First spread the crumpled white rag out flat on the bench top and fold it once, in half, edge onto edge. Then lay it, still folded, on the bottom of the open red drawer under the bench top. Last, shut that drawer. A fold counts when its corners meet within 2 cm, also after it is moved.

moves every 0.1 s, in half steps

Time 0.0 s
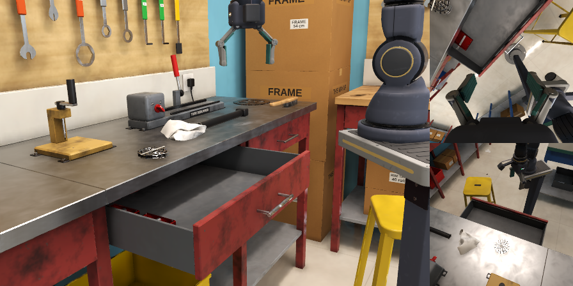C514 R517513477500600500598500522096e576429439

R500500500500500500495
R495506513500492500500
R485514532500482500486
R475524553500470500500
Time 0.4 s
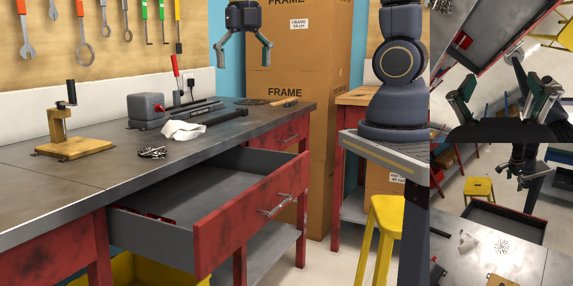C514 R515514480500600500596500528096e573430442

R468530573500458500476
R462536585500450500500
R460538587500448502473
R460538587502446502500
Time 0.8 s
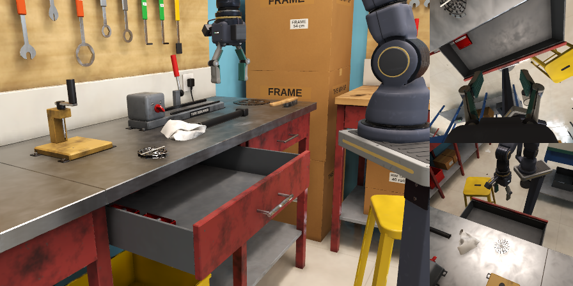C514 R506523500500600499577500564068e560435454

R460538587502444502479
R460538587500446500500
R459536588500446500486
R459536588502446502500
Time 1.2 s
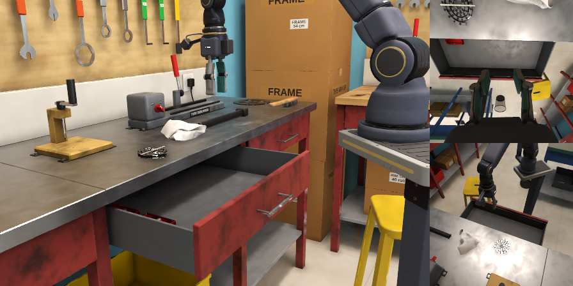C514 R498531520501600499543501590045e549446470

R459538588502446502485
R460538587502448502500
R463536582500450502491
R469528569500460502500
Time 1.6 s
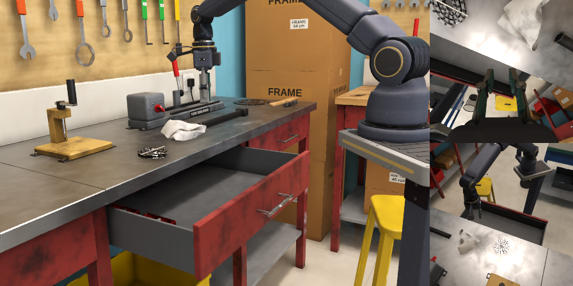C514 R490539538501600499506501600030e541463486

R477520550502472502500
R486512530502484502500
hold
hold
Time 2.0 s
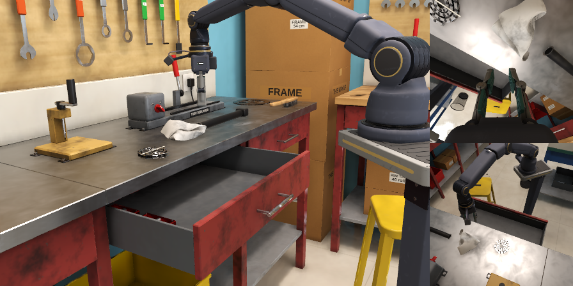C514 R487541544500600500496500600030e538473491

R498500500502498502500
R496506501511490504500
R496512501524482505500
R496518501535474508500
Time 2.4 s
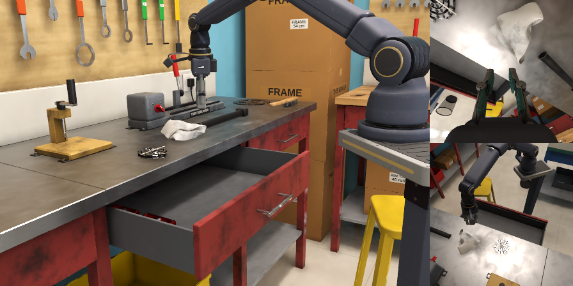C514 R486543544497599512486487598030e540468488

R496522501544466512497
R494524499549464515500
R494526501549466515500
R493530506549468517500
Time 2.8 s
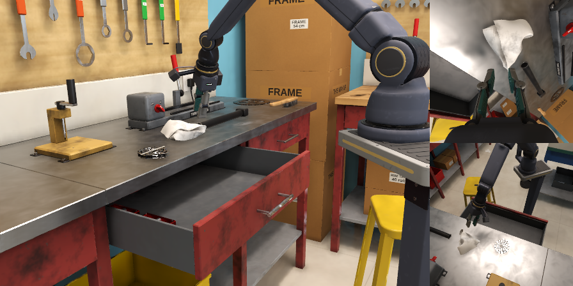C514 R485549545479587544465451580027e541456478

R492534510548472520500
R491540512545474525500e412536430
R491540516544478529500e405566442
R495526522539484526500e430568471
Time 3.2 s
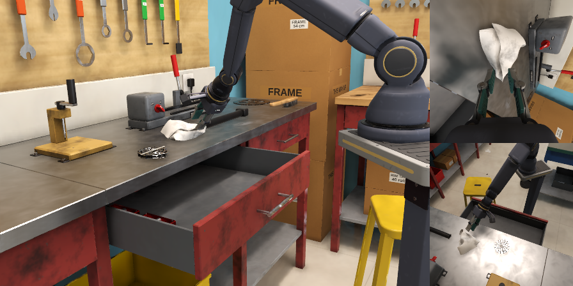C514 R484558547455563563465422552027e525463466

R496518517529488518500e460552497
R498512509516494509500e483530506
R498504502507498503500
hold
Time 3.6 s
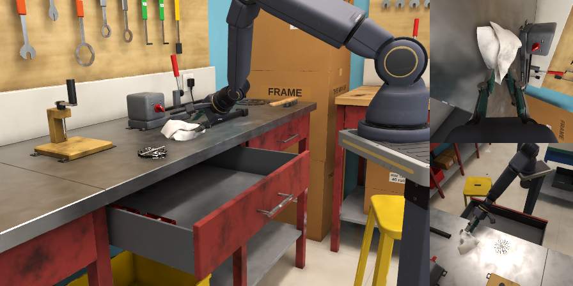C514 R483560549448553567468415542027e520470466

R500502500
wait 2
R492504512500494500500
R485508522500488500500
R486516520503490503500
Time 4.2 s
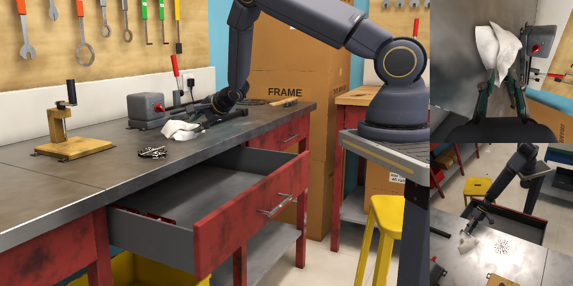C514 R482560551446553566466415541027e521472469

R489520513505496505500
R485514516
R480504521
R480500521
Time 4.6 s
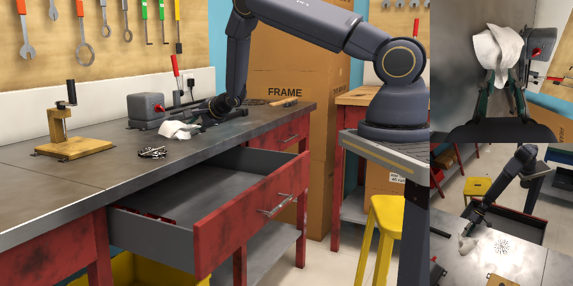C514 R478564556443550565467414538027e520477472

R484498518
R492498512
hold
hold
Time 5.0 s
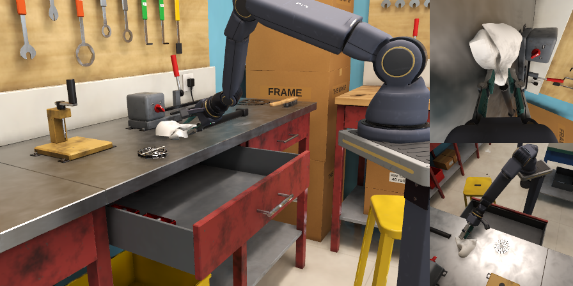C514 R476563558443550565467414538027e520478474

hold
R502494500502492502500
R504488501503486503500
R508486506503480505500
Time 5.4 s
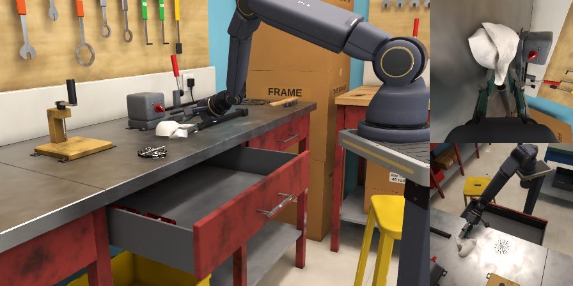C514 R477562558438548561466412534027e522477476

R508486508506474507500
R507490511506472507500
R503496514506470507500
R501500514506472509500
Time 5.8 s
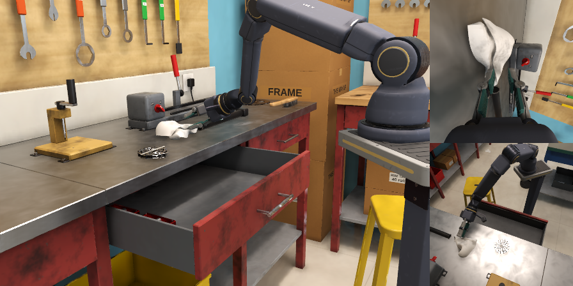C514 R478560561423542548464409522027e528479484

R501500514504476509500
R500498510503480505500
R502500508503486503500
R499508504
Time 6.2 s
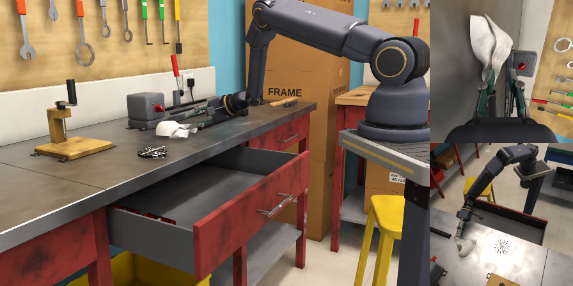C514 R478560563416538539466407516027e532483491

R498514502
R496514501
R498512500
R500506500
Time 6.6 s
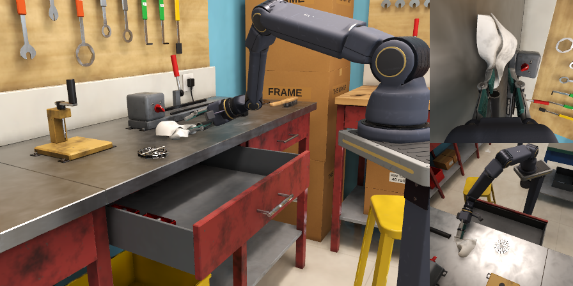C514 R478563563416538539466407515027e532486492

R500502500
hold
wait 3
R494500501
R486498503
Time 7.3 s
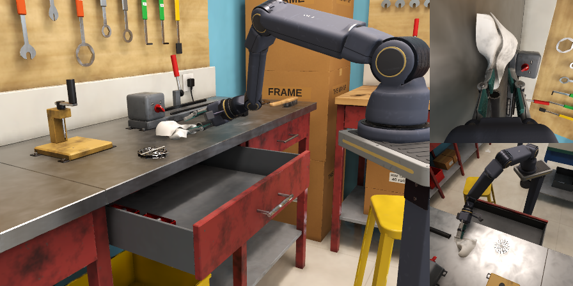C514 R477563564416538539466407516027e531486492

R482496504
R481496504
R480496503
R482498502
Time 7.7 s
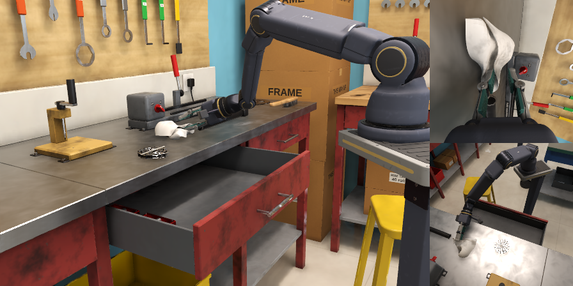C514 R473562564416538539466407515027e531487491

R490500502
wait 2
R500500500
R498500500500498500494
R494500501500496500500
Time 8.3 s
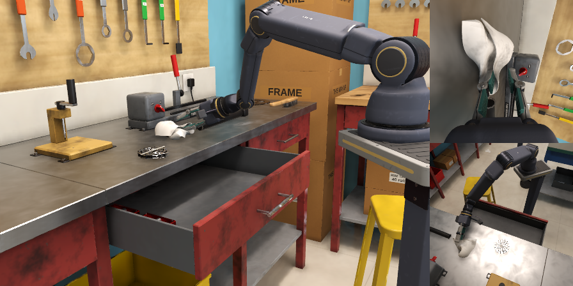C514 R471562565416538538466407515027e530488491

R490502500500494500485
R488504501500492500500
R492506500500490500500
hold
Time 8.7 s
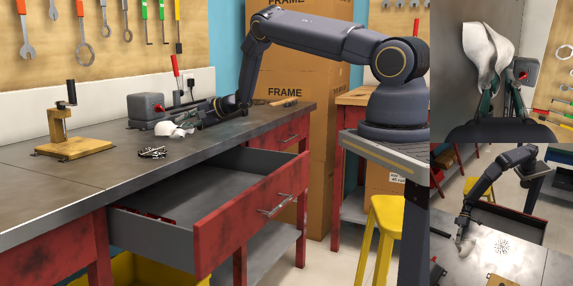C514 R469563565413538533465407513013e531490493

R500502500
hold
R500500500500500500488
hold
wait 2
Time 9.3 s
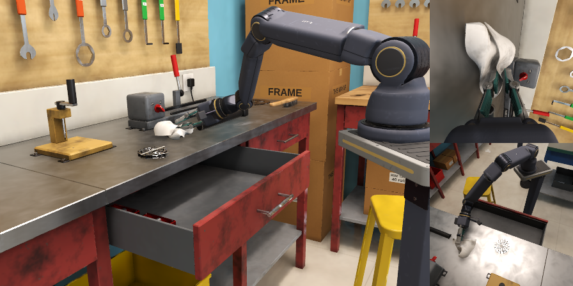C514 R469563565413538532465407513012e531491493

hold
hold
hold
hold
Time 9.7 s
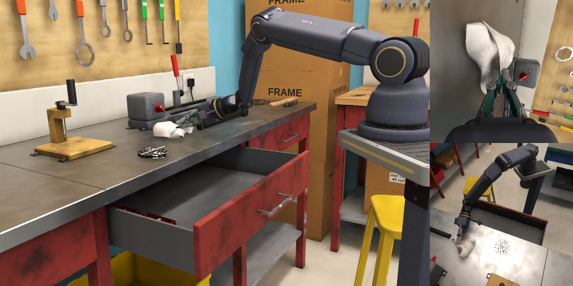C514 R469563565413538532465407513002e531491493

R502494500497502497500
R504484499496504491500
R506474499494506483500
R509464496491510478500
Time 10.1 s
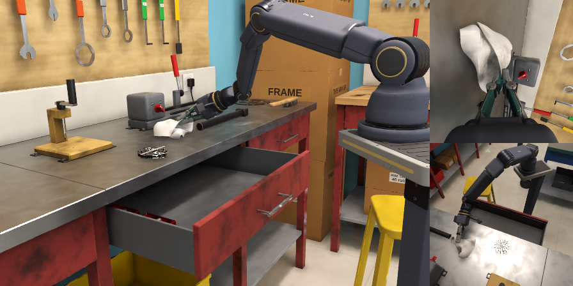C514 R470559564418547534457412518002e530486491

R513458495488510474500
R517458492487510472500
R519458494487510472500
R517460492485510473500
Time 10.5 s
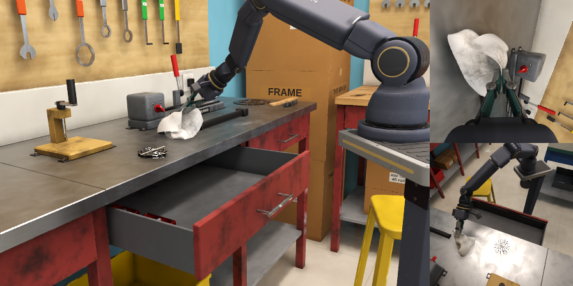C514 R474549563433565535442424530002e530473483

R515466493488508476500
R511476495492506483500
R507488496494504491500
hold
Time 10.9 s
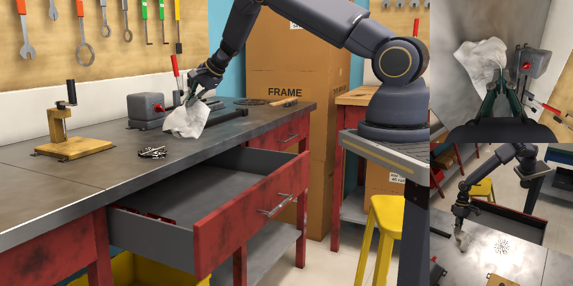C514 R476545562442574533436433537002e529470479

hold
hold
hold
hold
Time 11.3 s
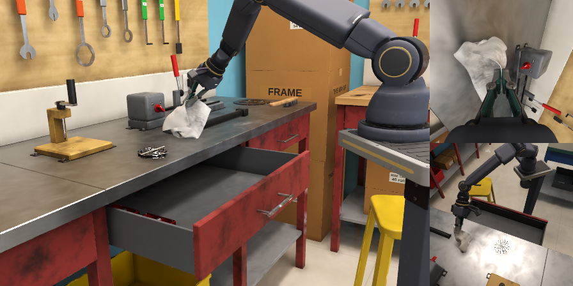C514 R476545562442574533436433537002e529470479

hold
hold
hold
hold
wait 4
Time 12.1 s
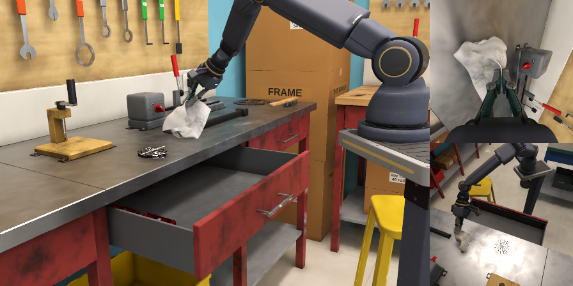C514 R476545562442574533436433537002e529470479

R505484495496500493500
R509468486490502484500
R514454478486502476500
R519444475483502471500
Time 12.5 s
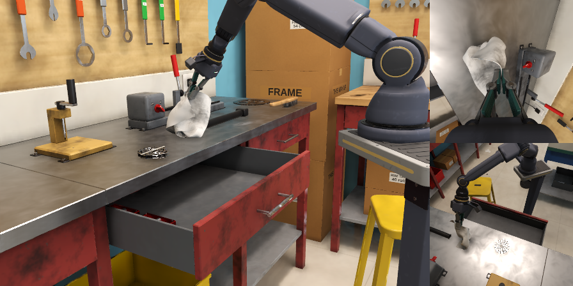C514 R478539559450582529429442541002e527468475

R522440470480504468500
R523440468480504468500
R530442462480504468500
R541446454480504468500
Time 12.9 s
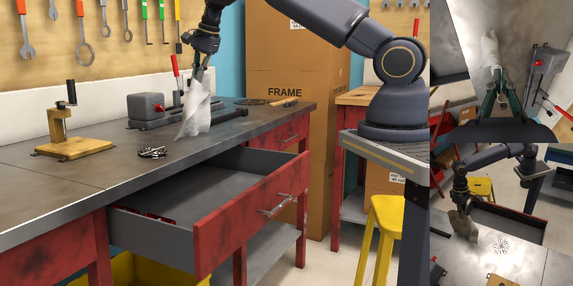C514 R485523551475596516419471551002e526467473

R554454440481502470500
R566462431481500472500
R575474425484500473500
R578488427484498477500
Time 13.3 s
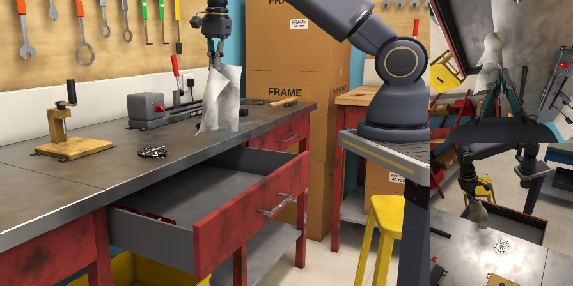C514 R498516538493600505416491554002e527460464

R579508435489498486500
R575524444494500493500e537446455
R560528457e545448471
R539522473e536466486
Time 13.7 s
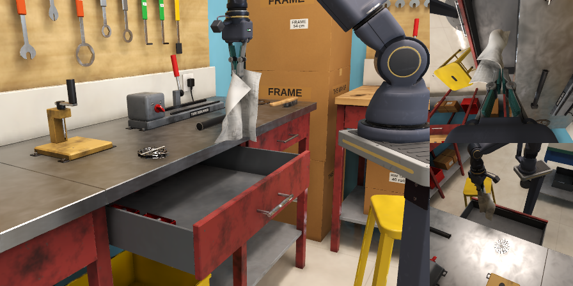C514 R514520525499600501416499554002e534449455

R519512485e519484496
hold
R502500500
hold
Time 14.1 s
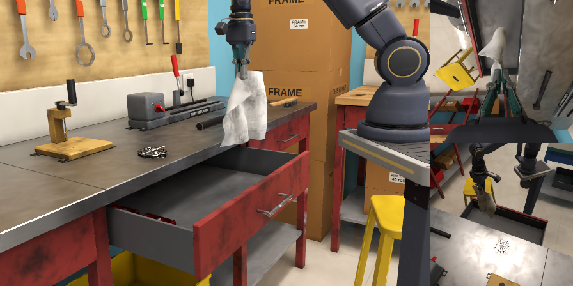C514 R516521524500600500416500554002e537447454

hold
hold
hold
hold
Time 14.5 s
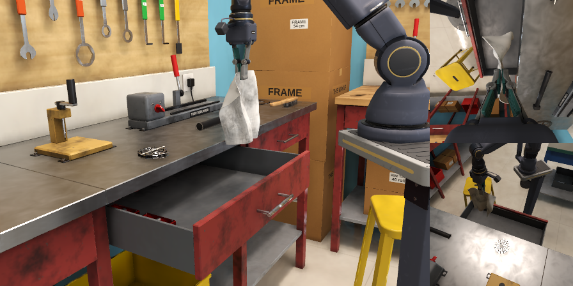C514 R516521524500600500416500554002e537447454

hold
hold
hold
hold
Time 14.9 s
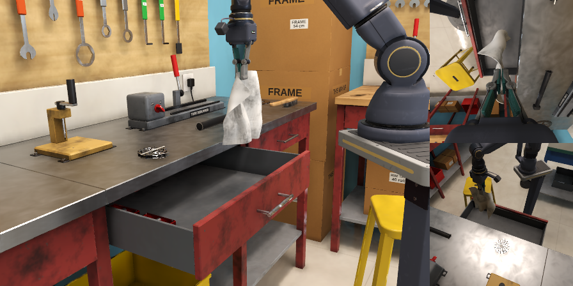C514 R516521524500600500416500554002e537447454

hold
hold
hold
hold
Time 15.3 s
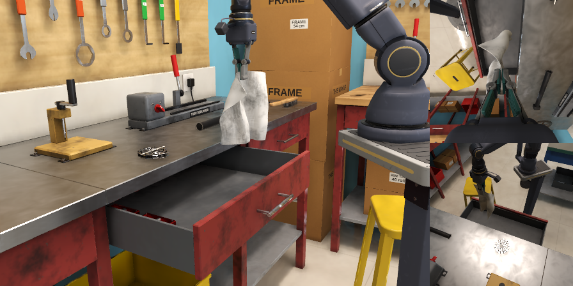C514 R516521524500600500416500554002e537447454

hold
hold
hold
hold
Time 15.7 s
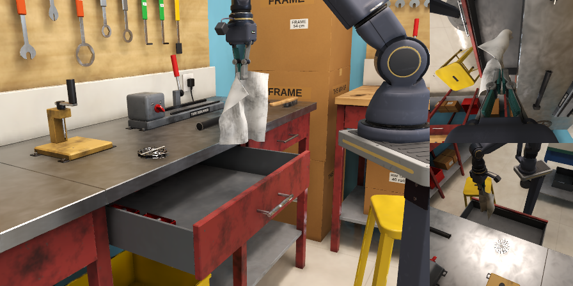C514 R516521524500600500416500554002e537447454

hold
hold
hold
hold
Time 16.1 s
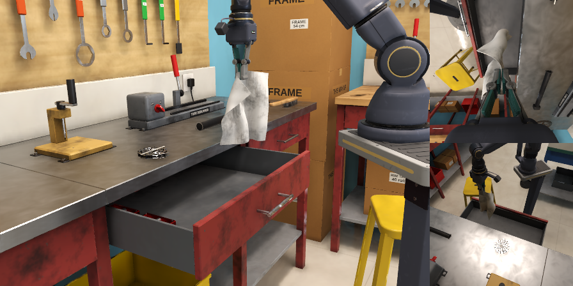C514 R516521524500600500416500554002e537447454

hold
hold
hold
hold
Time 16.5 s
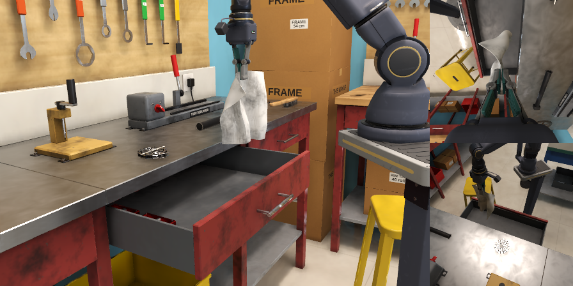C514 R516521524500600500416500554002e537447454

hold
hold
hold
hold
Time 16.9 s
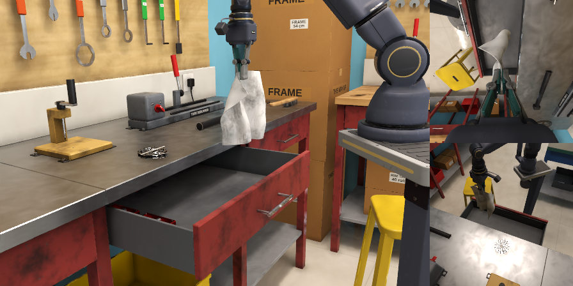C514 R516521524500600500416500554002e537447454

hold
hold
hold
hold
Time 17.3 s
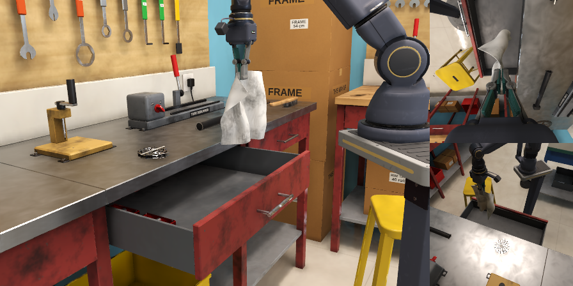C514 R516521524500600500416500554002e537447454

hold
hold
hold
hold
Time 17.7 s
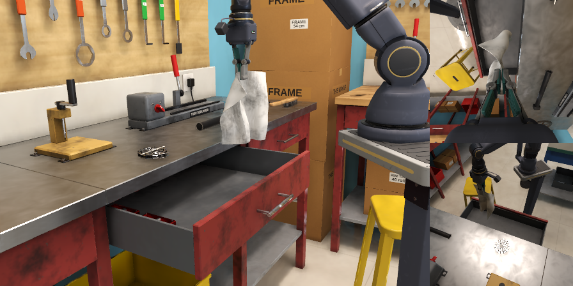C514 R516521524500600500416500554002e537447454

hold
hold
hold
hold
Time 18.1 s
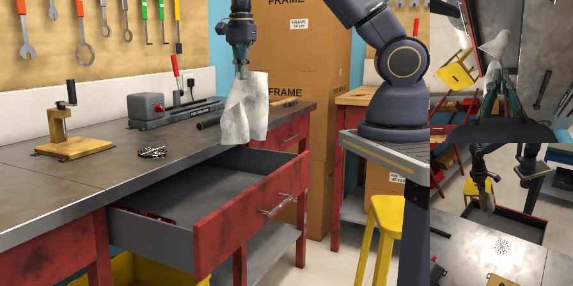C514 R516521524500600500416500554002e537447454

hold
hold
hold
hold
R500524500500496500500e502502508
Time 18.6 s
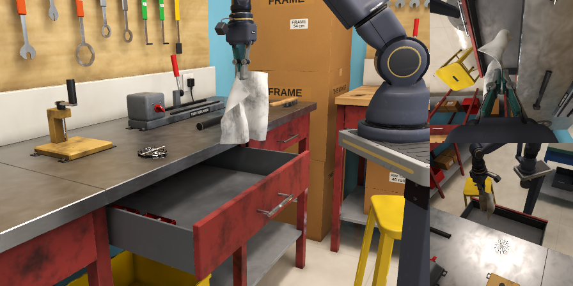C514 R516521524500600500416500554002e537447454

R500550500500492500500e502504516
R500572500500488500500e492512518
R500588500500484500500e480522521
R495596503500484500500e473532527
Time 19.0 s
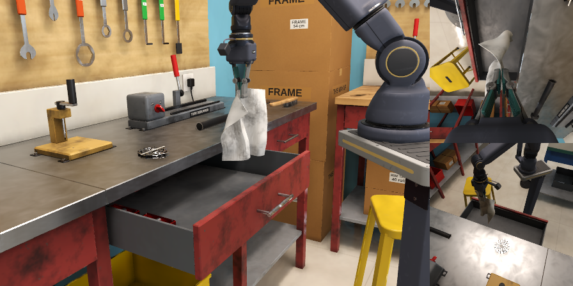C514 R516537524500600500411500546002e535450458

R489592507500486500500e472538529
R480576513502490500500e467544526
R470560519502494500500e466546522
R461548525
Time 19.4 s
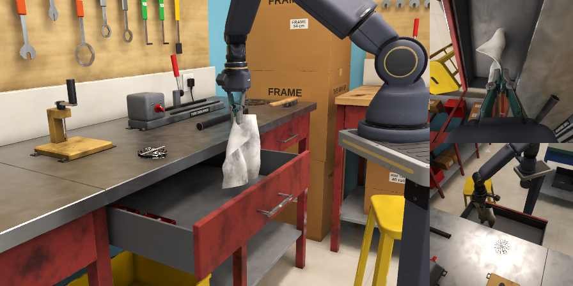C514 R512554527500600500408500539002e528460464

R453540527
R451532530
R450526532500502502500
R448518532500504502500
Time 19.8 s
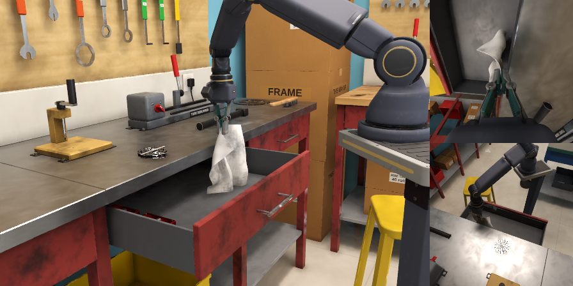C514 R502561532501600500408501539002e522471471

R448510532500506502500
R446506533503508503500
R445506535505508505500
R443506536508506508500
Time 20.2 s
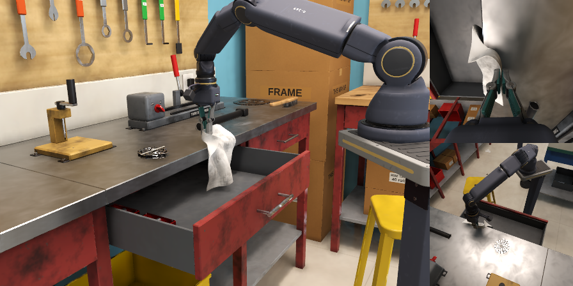C514 R490564540499600501410499544002e520482477

R443508536511506512500
R443506536514508517500
R441506536517508521500
R439506537519508520500
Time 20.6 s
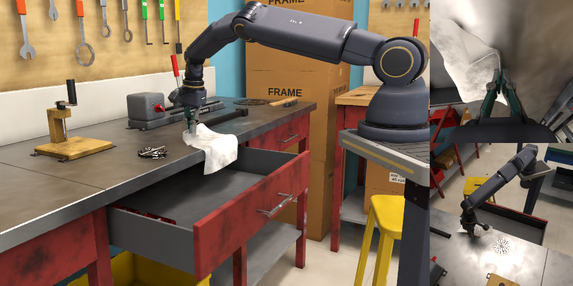C514 R478565548490599510413486548002e520490480

R441504536519508520500
R450502532517506519500
R463502525511504514520
R478502513506502509500
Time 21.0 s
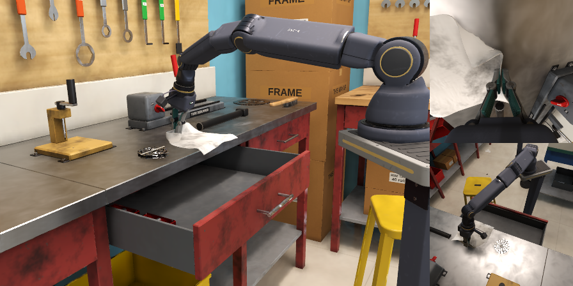C514 R465566556477594524419468549002e520497482

hold
hold
hold
hold
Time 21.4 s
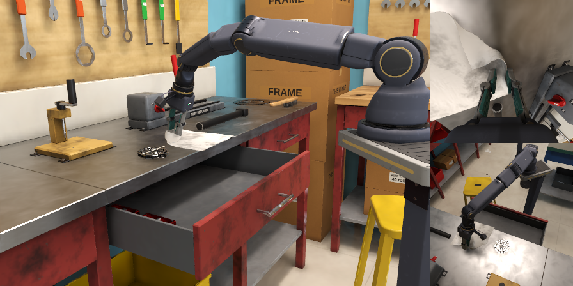C514 R464567556475594525420466549022e520497482

R498498502502500500509
R486494509508500506500
R476486514510500510513
R489460507505502505500
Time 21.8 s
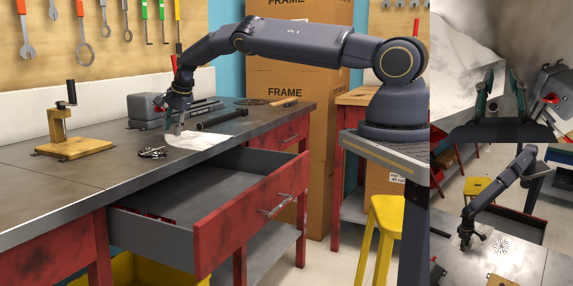C514 R461565558472591529421461548035e519496482

R511436493496504499508
R536426477486516491500
R556428467478528486504
R567436460474536483500
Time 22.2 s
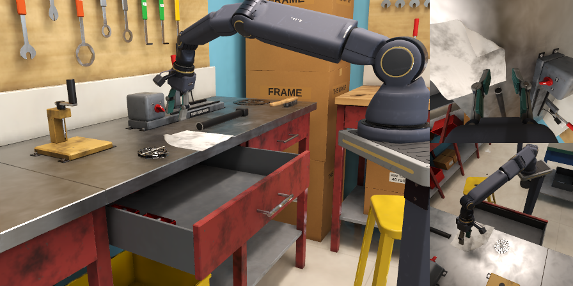C514 R466552555477594525425467557044e520485478

R568442458471540482503
R569446460471542482500
R565450460474540483500
R552460469478530486500
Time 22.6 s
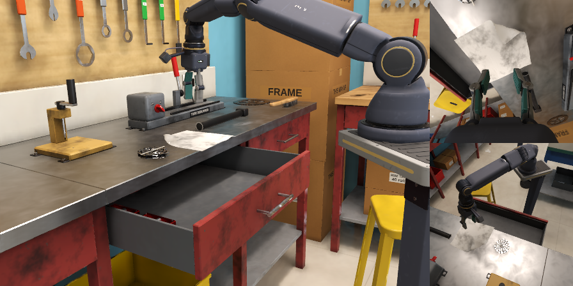C514 R481539546494599509443489582048e522477476

R536474477484520491500
R520488489490510494500
R507496496497504497500
hold
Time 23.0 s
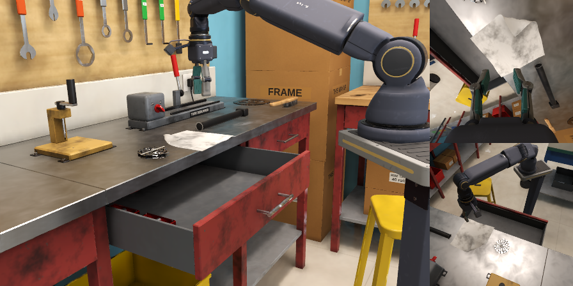C514 R487534542500600500454500589048e523475476

hold
hold
R497510503502488500500
R491518504504474499493
